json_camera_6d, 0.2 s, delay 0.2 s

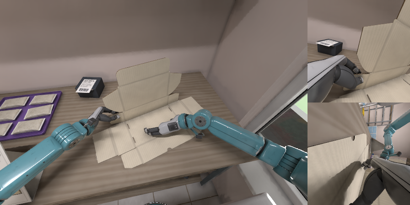R 28 113 636, -36 1 93, -88 32 -34, 96, tips 15 -25 116, 21 118 117, 4 119 118. L -171 66 610, 76 17 63, 37 68 -63, 0, tips 13 -46 122, 20 -56 125, 5 -58 124. Base. Head -11 48. Camera 556, 0 -67 -74
{"right": {"position": [0.028, 0.113, 0.636], "rotation": [0.306, 0.946, 0.106, -0.883, 0.323, -0.340], "gripper": 0.096, "thumb": [0.015, -0.025, 0.116], "index": [0.021, 0.118, 0.117], "middle": [0.004, 0.119, 0.118]}, "left": {"position": [-0.171, 0.066, 0.610], "rotation": [0.537, -0.715, -0.447, 0.373, 0.677, -0.635], "gripper": 0.000, "thumb": [0.013, -0.046, 0.122], "index": [0.020, -0.056, 0.125], "middle": [0.005, -0.058, 0.124]}, "base": [0.000, 0.000, 0.000], "head": [-0.199, 0.834]}

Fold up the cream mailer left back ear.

{"right": {"position": [0.026, 0.120, 0.641], "rotation": [0.298, 0.950, 0.089, -0.881, 0.310, -0.357], "gripper": 0.096, "thumb": [0.025, -0.017, 0.119], "index": [0.023, 0.117, 0.117], "middle": [0.004, 0.119, 0.118]}, "left": {"position": [-0.170, 0.067, 0.614], "rotation": [0.357, -0.883, -0.303, 0.606, 0.466, -0.644], "gripper": 0.000, "thumb": [0.020, -0.077, 0.104], "index": [0.020, -0.032, 0.113], "middle": [0.005, -0.047, 0.119]}, "base": [0.000, 0.000, 0.000], "head": [-0.198, 0.834]}
